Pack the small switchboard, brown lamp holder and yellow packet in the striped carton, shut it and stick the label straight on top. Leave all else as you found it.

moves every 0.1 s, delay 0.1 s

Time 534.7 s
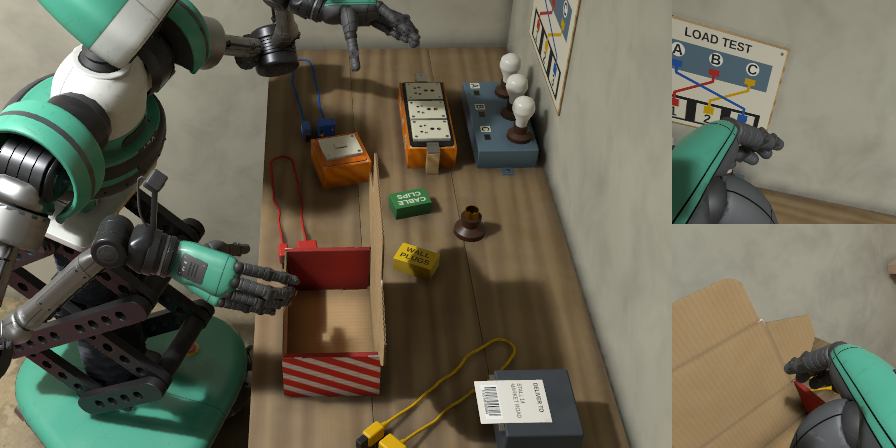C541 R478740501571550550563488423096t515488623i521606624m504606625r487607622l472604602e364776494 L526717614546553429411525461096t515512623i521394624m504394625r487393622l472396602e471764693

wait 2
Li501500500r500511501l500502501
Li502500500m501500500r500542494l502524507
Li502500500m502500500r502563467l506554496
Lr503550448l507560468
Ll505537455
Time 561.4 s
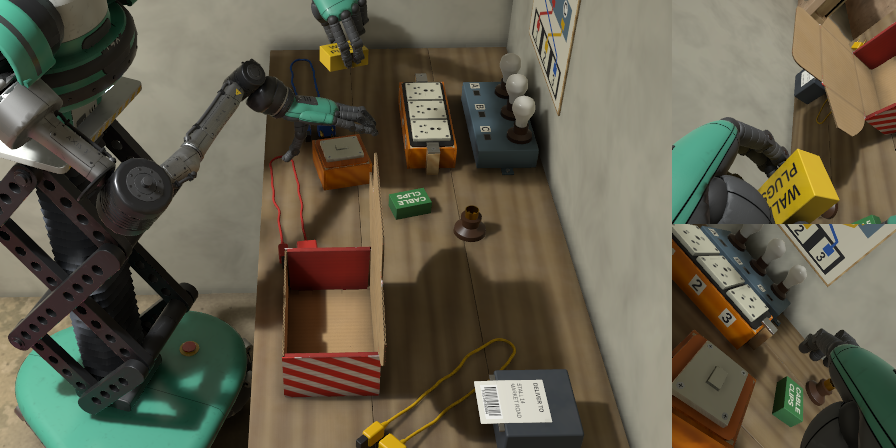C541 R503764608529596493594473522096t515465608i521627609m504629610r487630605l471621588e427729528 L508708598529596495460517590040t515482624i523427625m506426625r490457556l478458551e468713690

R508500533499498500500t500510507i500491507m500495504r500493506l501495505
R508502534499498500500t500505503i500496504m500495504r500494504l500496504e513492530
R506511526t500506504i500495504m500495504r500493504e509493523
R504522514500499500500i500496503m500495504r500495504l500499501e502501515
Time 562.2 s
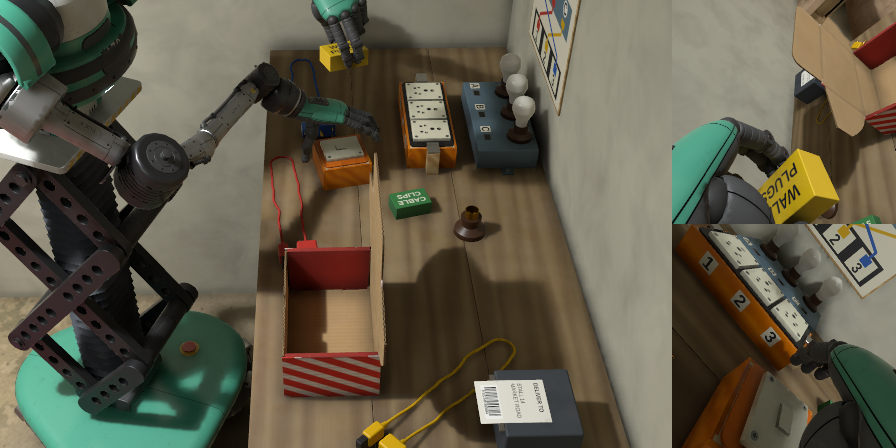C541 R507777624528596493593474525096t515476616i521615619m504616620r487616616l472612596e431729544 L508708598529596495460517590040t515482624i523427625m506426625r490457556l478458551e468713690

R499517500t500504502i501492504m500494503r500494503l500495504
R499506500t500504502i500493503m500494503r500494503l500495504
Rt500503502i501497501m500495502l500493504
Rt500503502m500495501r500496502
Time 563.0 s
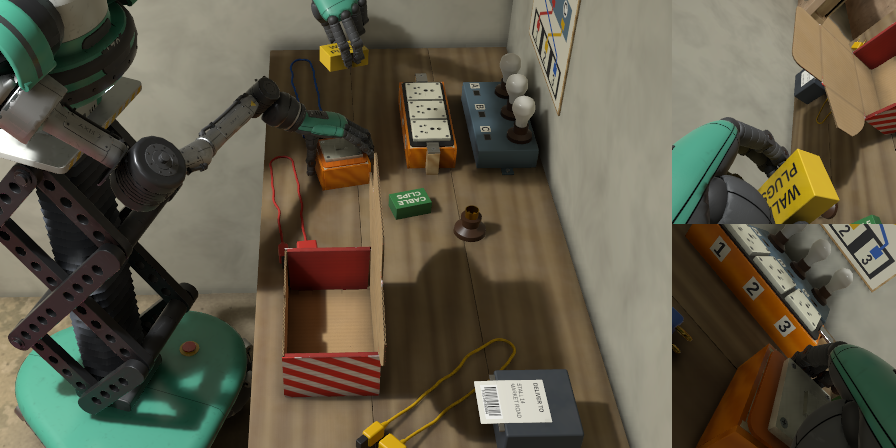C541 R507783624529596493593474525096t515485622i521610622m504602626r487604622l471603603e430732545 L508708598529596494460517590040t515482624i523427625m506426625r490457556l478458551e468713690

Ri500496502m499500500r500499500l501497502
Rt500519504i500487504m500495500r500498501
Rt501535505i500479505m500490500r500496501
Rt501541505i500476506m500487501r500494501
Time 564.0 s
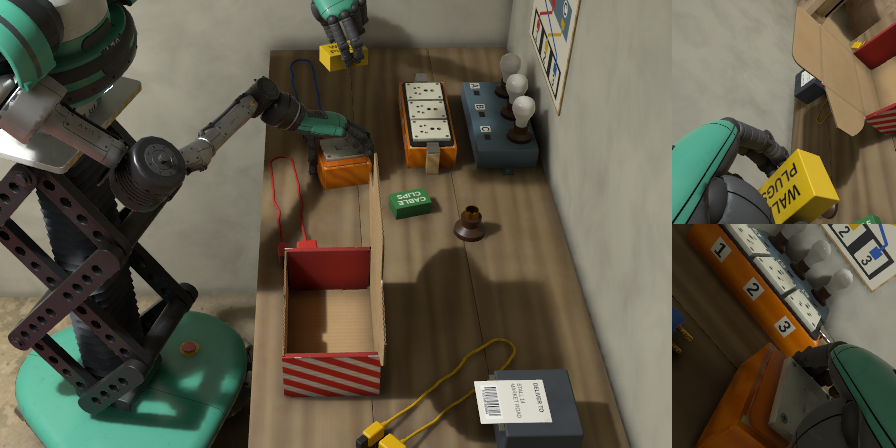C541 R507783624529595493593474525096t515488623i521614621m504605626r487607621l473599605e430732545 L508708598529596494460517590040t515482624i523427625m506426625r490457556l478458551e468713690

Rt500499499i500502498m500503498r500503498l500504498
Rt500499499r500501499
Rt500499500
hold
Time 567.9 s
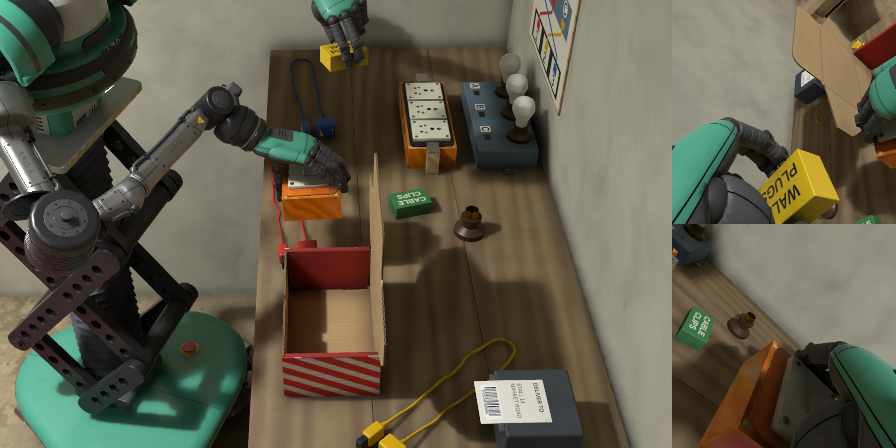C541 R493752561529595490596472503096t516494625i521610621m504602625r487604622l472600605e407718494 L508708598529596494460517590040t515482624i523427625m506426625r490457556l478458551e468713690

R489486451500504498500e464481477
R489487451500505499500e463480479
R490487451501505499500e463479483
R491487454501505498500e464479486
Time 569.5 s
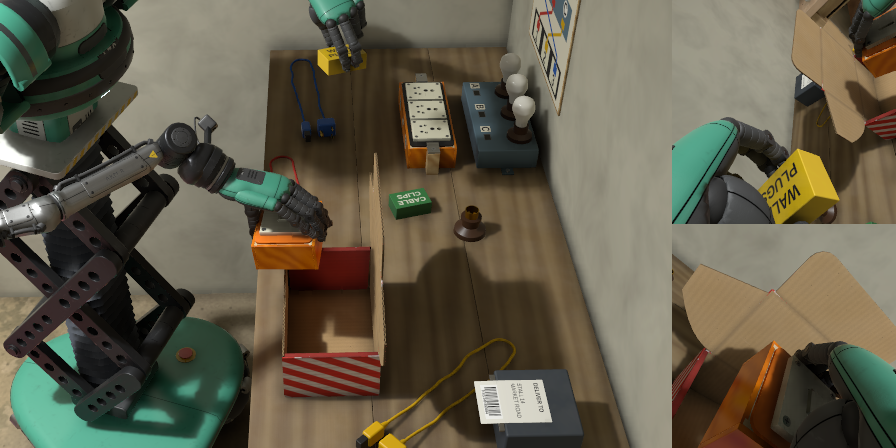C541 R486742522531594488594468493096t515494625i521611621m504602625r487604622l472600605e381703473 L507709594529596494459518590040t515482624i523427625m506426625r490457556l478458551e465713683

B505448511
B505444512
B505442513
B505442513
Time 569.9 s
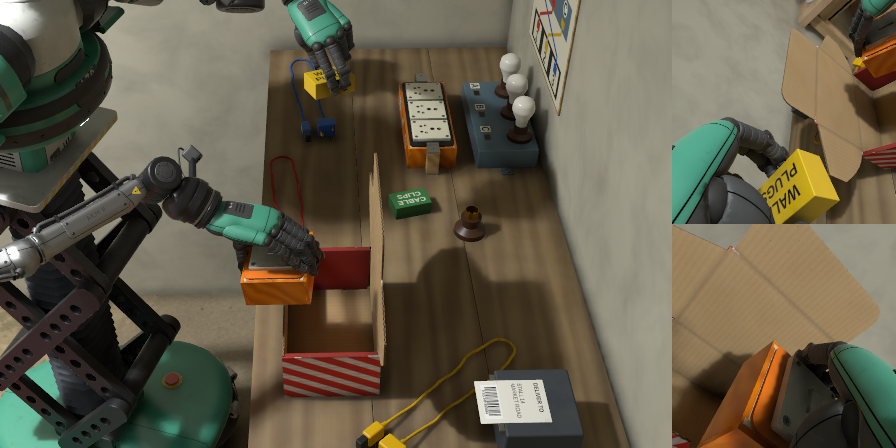C541 R483742503532594489594468496096t516494625i521611621m504602625r487604622l472600605e380703451 L501708575529596496456517588040t515482624i523427625m506426625r490457556l478458551e457713664

B505443512
B504445510
B505449511
Rt497537501i501484505m501484500r500494501l500498501 B504455510
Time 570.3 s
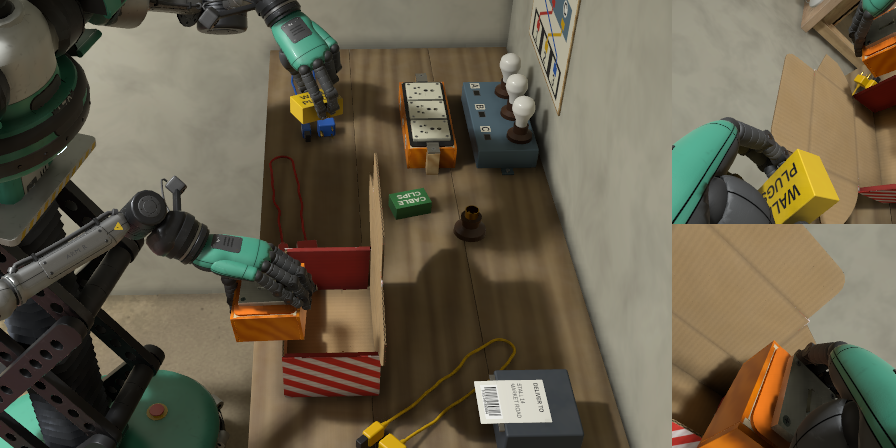C541 R481742484532594490595468499096t516494625i521611621m504602625r487604622l472600605e378703427 L497708557529596496453518587040t515482624i523427625m506426625r490457556l478458551e450713642

B503465508
B502475506
B501486503
hold
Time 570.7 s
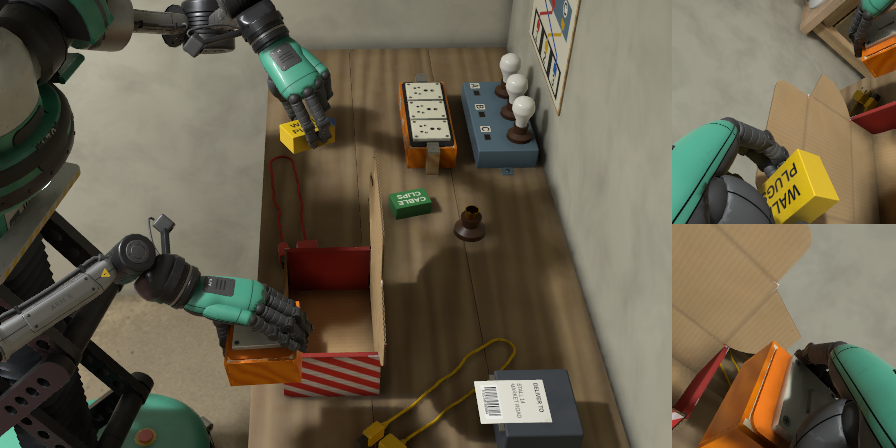C541 R479743469533594492595467501096t515494625i521611621m504602625r487604622l472600605e378702410 L494708541529596498451517586040t515482624i523427625m506426625r490457556l478458551e445713628

hold
hold
hold
hold
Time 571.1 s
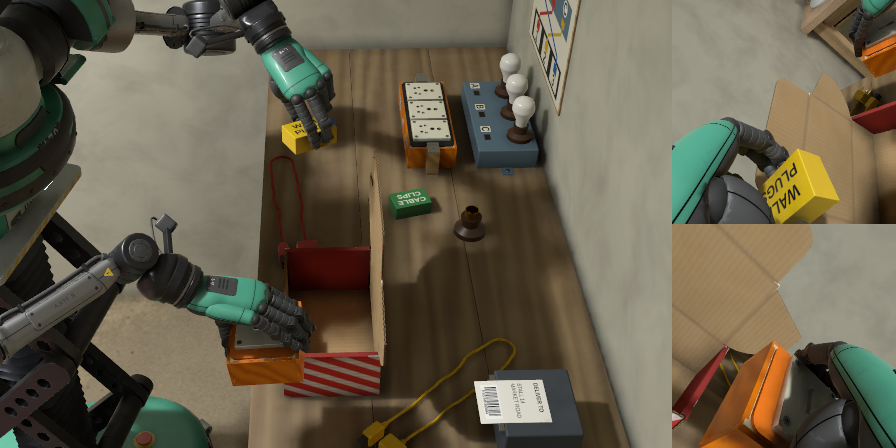C541 R480742469532594491595468502096t515494625i521611621m504602625r487604622l472600605e378702410 L495709542529596497451517585040t515482624i523427625m506426625r490457556l478458551e445713627

Ri501484505r500493502l501497501
hold
hold
Rl500500501
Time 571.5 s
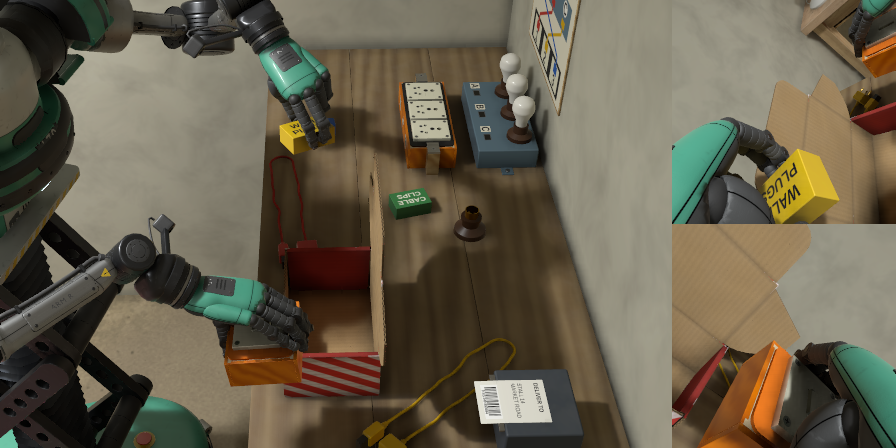C541 R480742468532594491595468502096t515494625i521611621m504602626r487604622l472599605e378702409 L494708541529596498451517585040t515482624i523427625m506426625r490457556l478458551e445713627

hold
R499497496500499500500 L498502496500498500500
R503489483500494499500t498537502i501485505r500494501l500503498 L498513486501492500500
R507480470500489499500 L499523476502486500500
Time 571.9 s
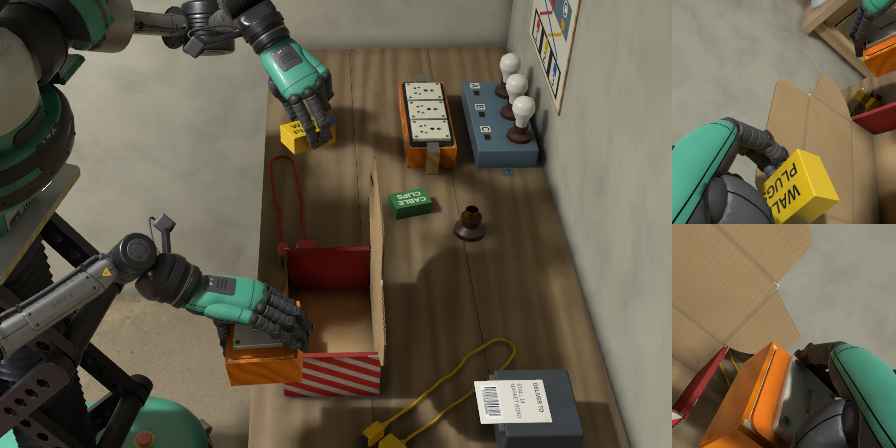C541 R480742468532594491595468502096t515494625i521611621m504602626r487604622l472600605e377702409 L494708542529596497451517585040t515482624i523427625m506426625r490457556l478458551e445713626

R508475464501487498500 L499527471502483500500
R509474463501487498500r500492502l500504498 L499526470501482500500
R509475464501487498500 L499526471501483499500
R509474465501487498500 L499527473502483499500
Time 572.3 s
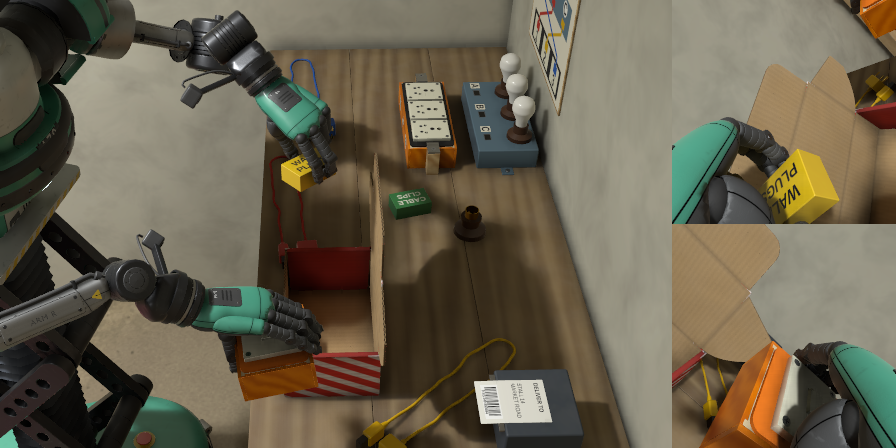C541 R484732455535594497592466519096t514494625i522612621m504602626r487605622l472604602e368694407 L494719531528596506431515571040t515482624i523427625m506426625r490457556l478458551e449718615

R509474465501487498500t500536502i500484505l500499501 L499528473502483500500
R508477468501488498500 L499528472501482500500
R504487480501493499500 L499527471501482500500
Rt500536502i500485505l500498501 L500527472502483500500
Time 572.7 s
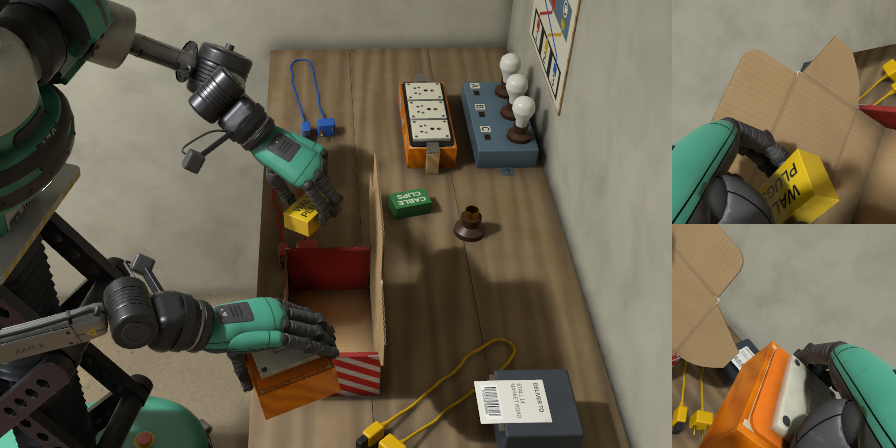C541 R488721441538592505586463535096t514494625i522612621m504602626r487605622l472605602e366690406 L495731520525596516415514551040t515482624i523427625m506426625r490457556l478458551e452723600

R498501499500499500500 L500527473502483501500
R497501500l500498501 L500527473501483501500
Rt500536502l499497502 L500527472501483500500
L500527472501483500500
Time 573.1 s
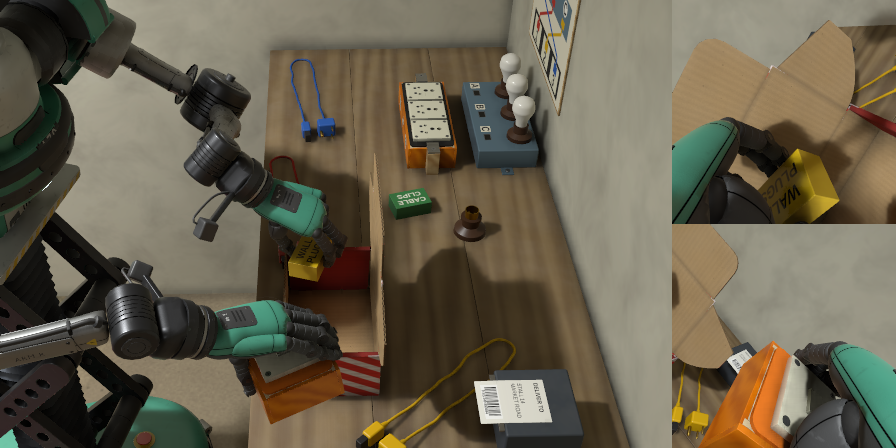C541 R489720439538592506585463537096t515494625i521612621m504602626r487604622l473601604e366690406 L495741510519596523406511531040t515482624i523427625m506426625r490457556l478458551e451726582

L500527472501483500500
L500525476501484500500
L499515486501491500500
hold
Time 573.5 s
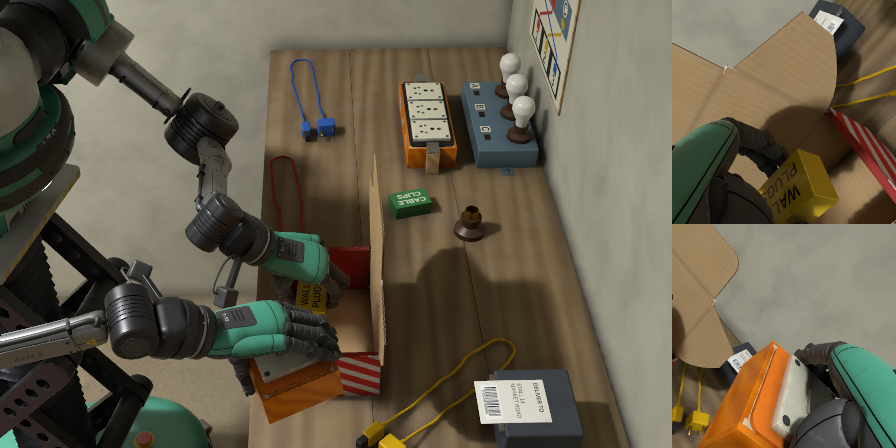C541 R489720439538592506585463537096t515494625i521612621m504602626r487604622l472600605e366690406 L495754497511595529401510503040t515482624i523427625m506426625r490457556l478458551e446726564

L499500499499500500500
hold
hold
hold
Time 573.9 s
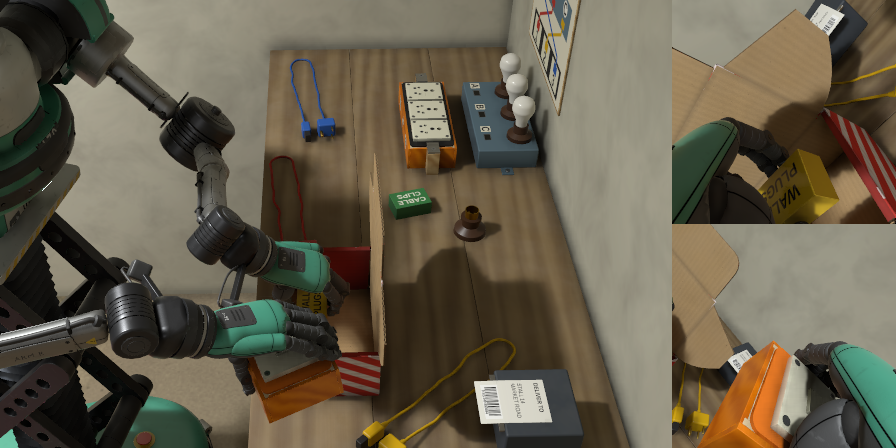C541 R489720440538592506585463537096t515494625i521612621m504602626r487604622l472600605e366690406 L495755496510595529401510500040t515482624i523427625m506426625r490457556l478458551e446726563

R498501497i500485505m500483501l501499501
R497501497 L498501498
hold
R497500498
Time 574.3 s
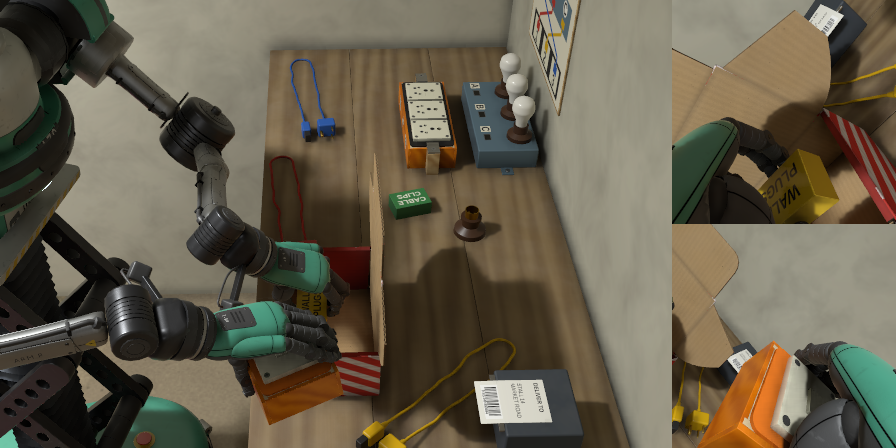C541 R489720439538592506585463537096t516494625i521612621m503602626r487604622l472600605e366690406 L495756496510595529401510501040t515482624i523427625m506426625r490457556l478458551e446726562

Rl501501500 L498500499
hold
Rm501483500l501499501 L500503500
Rt498536502l500501500 L511514504
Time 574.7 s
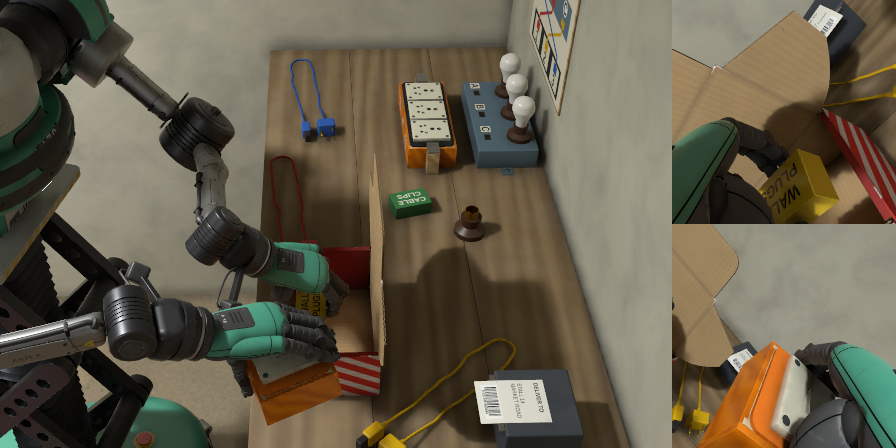C541 R488720439538592506585463537096t516494625i521612621m503602626r487604622l473600604e366690406 L495755496510595529401510501040t515482624i523427625m506426625r490457556l478458551e446726562

L521526508e504502513
Rl500499501 L516536507
Rl500501500 L506541503
Ri500486505l500499500 L500543499
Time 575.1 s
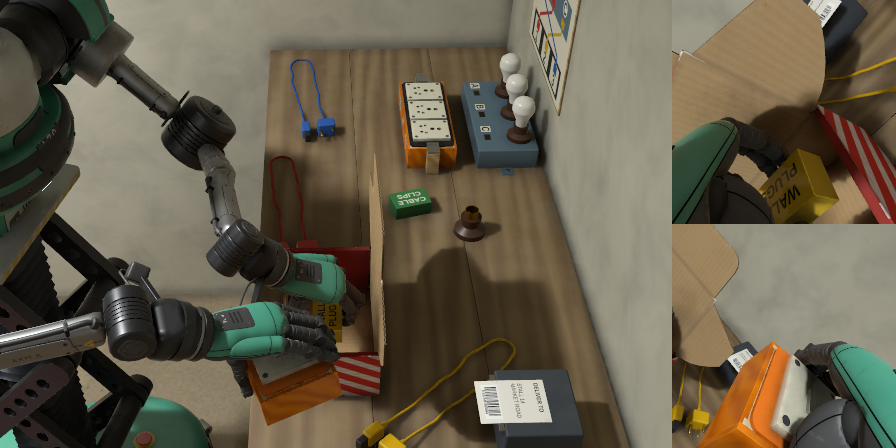C541 R488720439538592506585463537096t515494625i521612621m504602626r487604622l473601604e366690406 L501765499509595529400510500040t515482624i523427625m506426625r490457556l478458551e446727564

L498542498
Rl500503498 L498536499e497504503
Rl500505497 L498528500e502499504
L499515500e503498504
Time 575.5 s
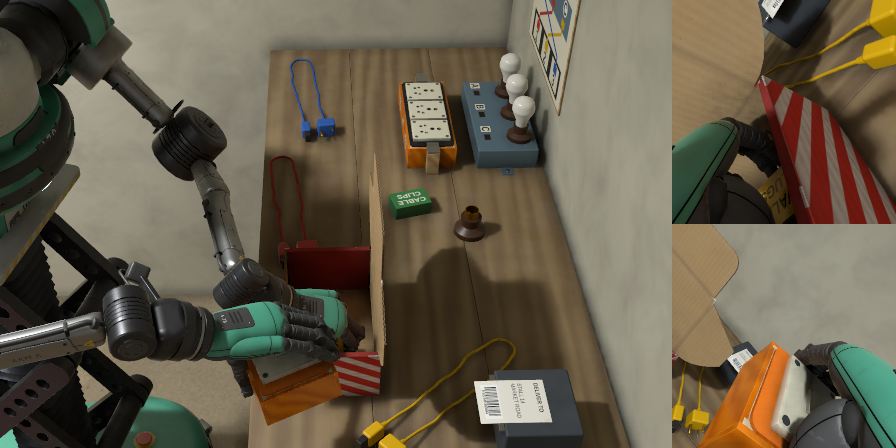C541 R488720439538592506585463537096t515494625i521613621m503602626r487604622l473601604e366690406 L501783499510595529400510501040t515482624i523427625m506426625r490457556l478458551e442731563

hold
L499501499
hold
Lt501491499i500505499m500504499
L499501499t500497500i500502500m500501500
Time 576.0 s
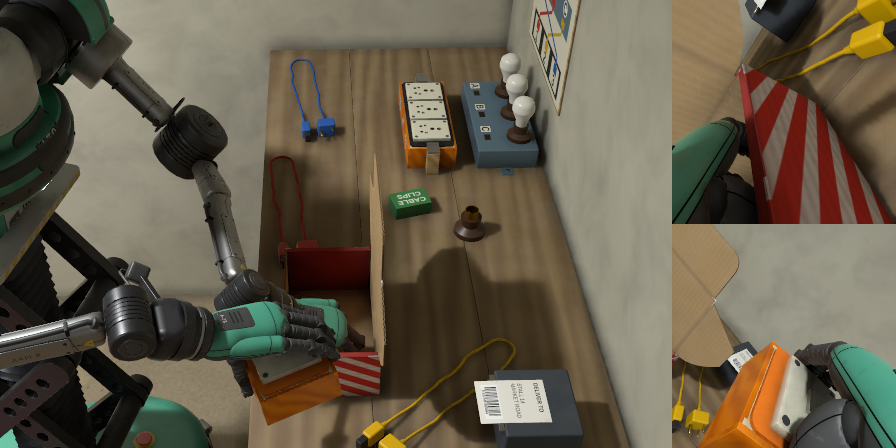C541 R488720439538592506585463537096t515494625i521613621m503602626r487604622l473605601e366690406 L501787499510595529400510500040t514482624i523427625m506426625r490457556l478458551e442730563

Lt500501500i500499500m500499500e505497505
Lt500501500m500499500
Lt501502500i500498500m500498500
Lt501502500i500497500m500498500
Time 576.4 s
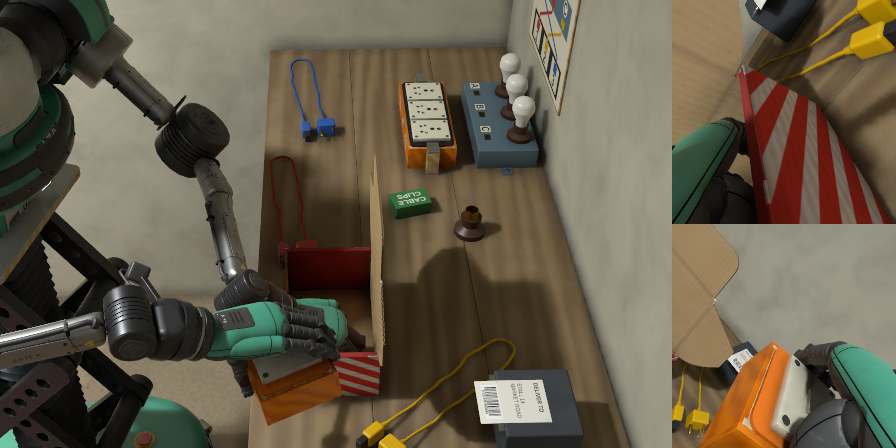C541 R488720439538592506585463537096t515494625i521613621m503602626r487604622l473605601e366690406 L501786499510595529401510500043t514483624i523425625m506424626r490457556l478458551e443730563

Lt501506500i500494500m500494500r500501501l500501501
Lt501507500i500494500r500500503
Lt501507500r500502506l500502505
Lt502506500r500501503
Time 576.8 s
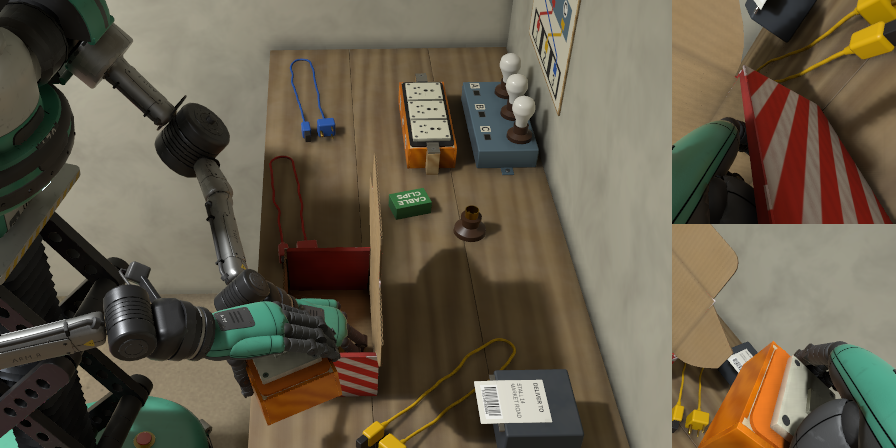C541 R488720439538592506585463537096t515494625i521613621m503602626r487604622l473605601e366690406 L502786499510595529400510500053t514487624i524419625m506419626r490457558l478459552e443730563

Lr500503504
Rt498536502i501486505l499500500 Lr500502503l501501503
L499499499r500501503
L499483499r500500502l501500502e509493509
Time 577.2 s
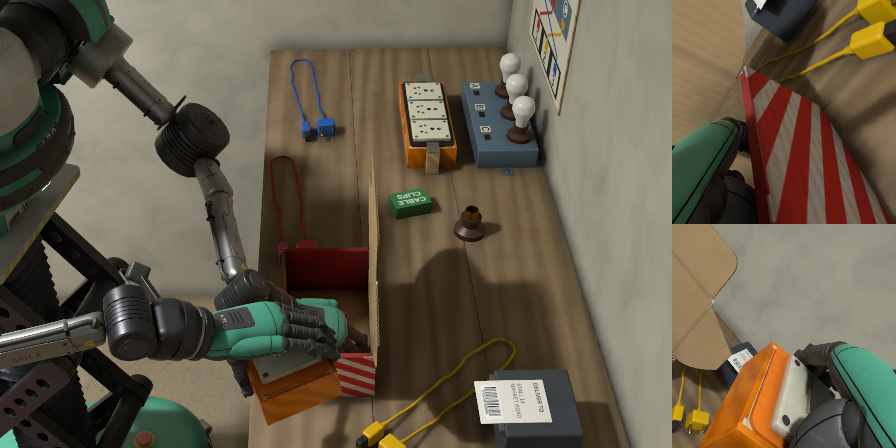C541 R488720439538592506585463537096t515494625i521613621m503602626r487604622l472605601e366690406 L501786499509595529400510500058t515491624i524418625m506418626r490461564l479461557e443730563

L499464500t501499501l500500502e514488512
L499455500t500497501r500499501e514486511
L498455501t499497500r500499501l500500501
L495457507500501498500
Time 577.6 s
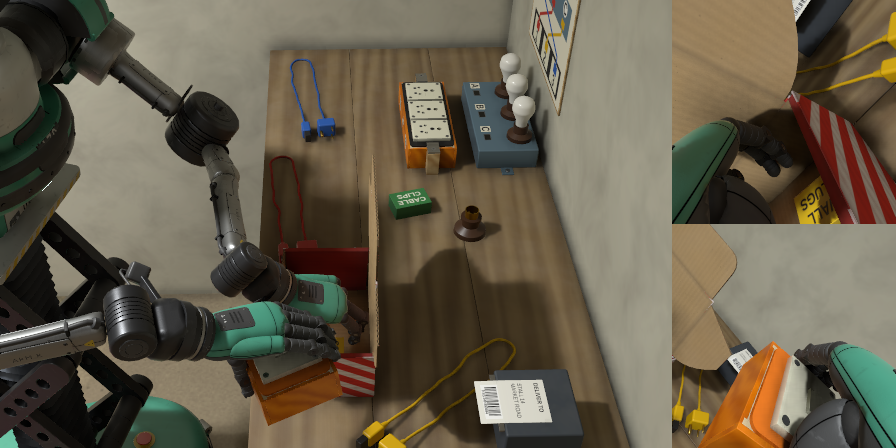C541 R488720439538592506585463537096t515494625i521613621m503602626r487604622l472605601e366690406 L501771499510595529401510501057t516490625i524418625m506418626r490460565l479462559e447725566

L490460516498502495500i500499500m500499500
L484468530496503491500
L479476543495503489500t500501500i500499500m500499500
L477480549493503488500i500499500e500503569
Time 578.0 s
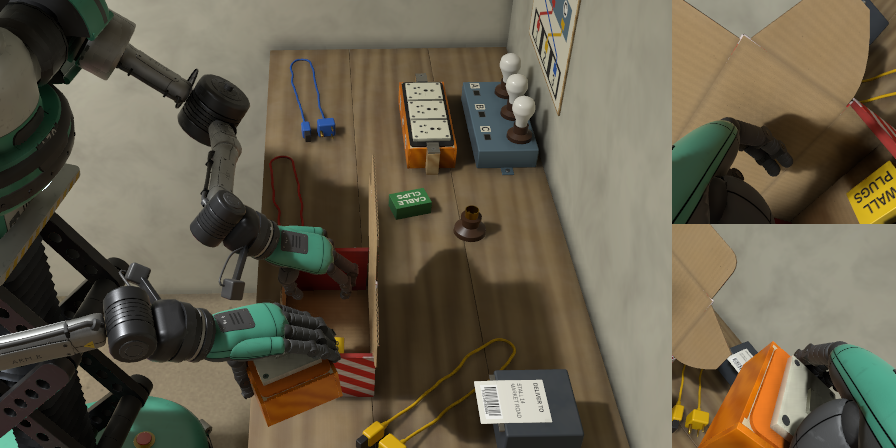C541 R488720439538592506585463537096t515494625i521613621m503602626r487604622l472605601e366690406 L497755508520595524402520504056t515489624i524418625m507417626r490460566l479461559e451724577

L480479550492504489500i500499500m500499500
L487477550490503493500
L496474548487503497500
L506473544485502502500e480481570
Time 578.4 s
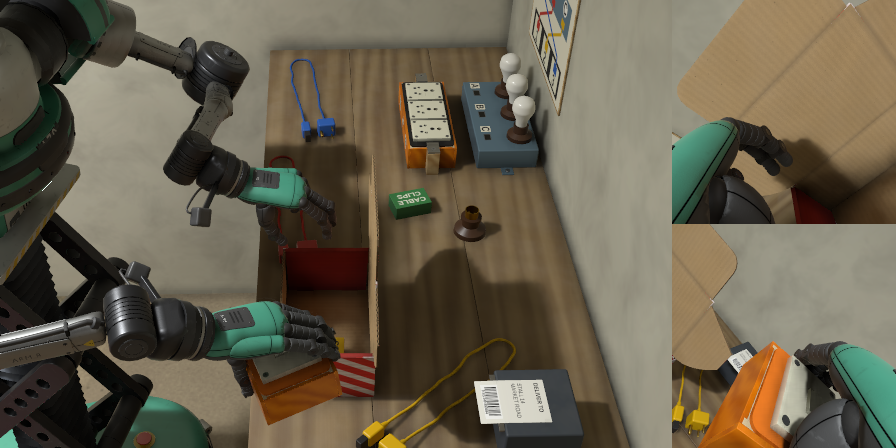C541 R488720439538592506585463537096t515494625i521613621m503602626r487604622l472605601e366690406 L492746527534594511406533505058t515490624i524417625m507417626r490460566l479461559e449724605

L514474540484502506500e478475563
L519474536483502508500e475473556
L521475533483502509500e474472549
L522476533483501510500e474470542
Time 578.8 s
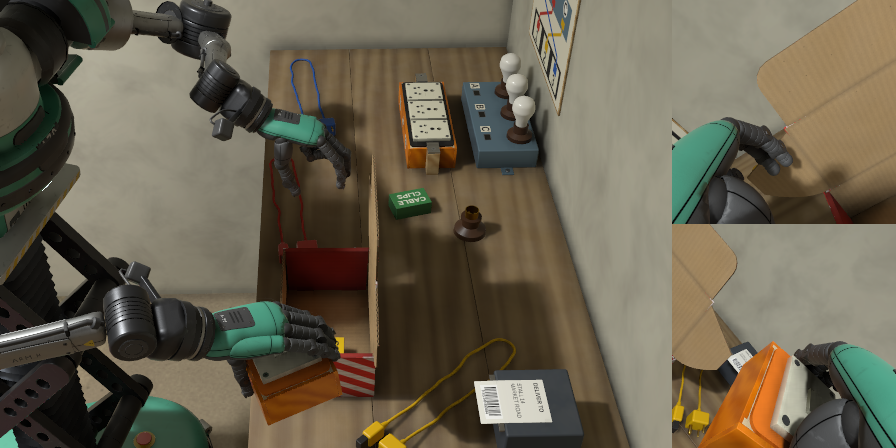C541 R488720439538592506585463537096t515494625i521613621m503602626r487604622l472605601e366690406 L498733546526595484403526500058t515490624i524417625m507417626r490460566l479461559e441716630

L524478534484501510500
L530482536485501509500
L536488537488501508500
Rt498535502i500486504r500491502 L541499534493501505500
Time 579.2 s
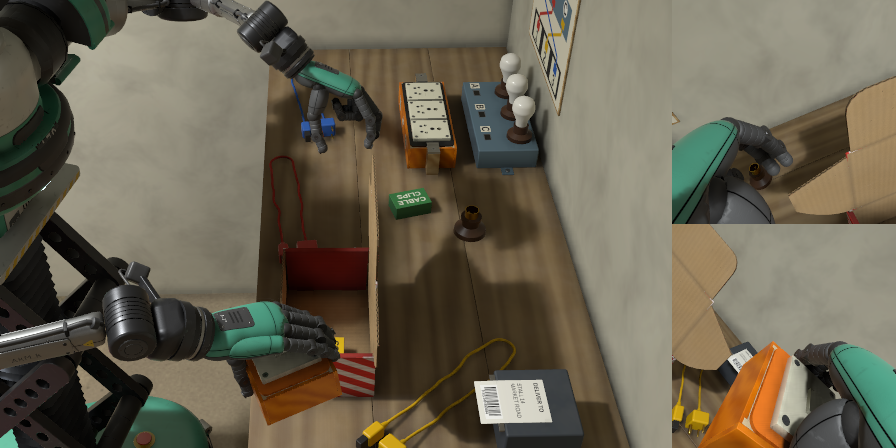C541 R488720439538592506585463537096t515494625i521613621m503602626r487604622l472605601e366690406 L510724560512592462401512497058t515490624i524417625m507417626r490460566l479461559e432705644

L543510528498500502500
L542521521504499499500
L541529516510499497500
L539535510513499496500
